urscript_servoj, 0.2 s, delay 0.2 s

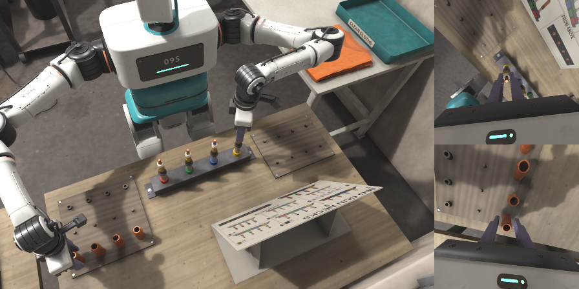R joints 94 58 -100 75 -86 85 -82, 521 -433 40, 0 0 -100, 99 14 0, 42. L joints 104 43 -87 121 106 -96 -40, 359 147 153, 0 0 -100, 88 -48 0, 17. Torso joints 353. Base. Camera 831 -149 991, -47 22 -85, 37 93 3
servoj([1.6390, 1.0198, -1.7396, 1.3037, -1.5071, 1.4774, -1.4306]) # right
rq_move(172) # right
servoj([1.8150, 0.7426, -1.5143, 2.1041, 1.8433, -1.6670, -0.6913]) # left
rq_move(220) # left
set_torso([0.353])
set_base([0.000, 0.000, 0.0000])

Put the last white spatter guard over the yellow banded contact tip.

servoj([1.6295, 1.0197, -1.7404, 1.3031, -1.5090, 1.4662, -1.4306]) # right
servoj([1.8128, 0.7426, -1.5162, 2.1044, 1.8405, -1.6644, -0.6918]) # left
rq_move(255) # left
set_base([0.000, 0.000, 0.0002])
